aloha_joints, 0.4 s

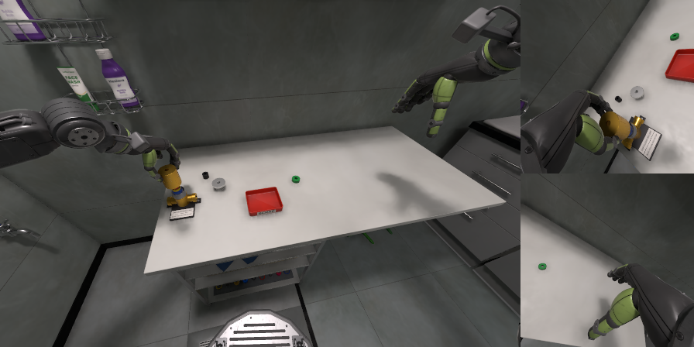R joints 101 66 -59 98 -99 98 -151, 474 -364 307, 0 0 -100, 100 0 0, 96, tips 15 -12 123, 21 106 124, 4 106 125, -13 107 122, -28 104 102. L joints 129 65 -123 116 87 -54 32, 476 258 154, 0 1 -100, -94 34 0, 40, tips 15 -17 125, 24 -73 125, 7 -71 125, -10 -42 56, -22 -42 51. Torso joints 303. Camera 104 -1 492, 72 -1 -69, -2 -100 0
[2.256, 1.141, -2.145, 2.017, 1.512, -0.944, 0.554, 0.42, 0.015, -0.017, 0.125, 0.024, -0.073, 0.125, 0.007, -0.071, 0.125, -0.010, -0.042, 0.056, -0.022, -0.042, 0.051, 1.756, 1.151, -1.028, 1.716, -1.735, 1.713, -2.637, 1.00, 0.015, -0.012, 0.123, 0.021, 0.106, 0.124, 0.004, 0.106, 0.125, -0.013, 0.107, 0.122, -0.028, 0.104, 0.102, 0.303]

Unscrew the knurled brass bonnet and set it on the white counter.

[2.341, 1.083, -2.103, 2.028, 1.472, -1.121, 0.853, 0.26, 0.017, -0.039, 0.119, 0.023, -0.060, 0.123, 0.006, -0.061, 0.122, -0.011, -0.043, 0.056, -0.021, -0.042, 0.051, 1.756, 1.149, -1.028, 1.715, -1.736, 1.713, -2.637, 1.00, 0.015, -0.012, 0.123, 0.021, 0.106, 0.124, 0.004, 0.106, 0.125, -0.013, 0.107, 0.122, -0.028, 0.104, 0.102, 0.303]
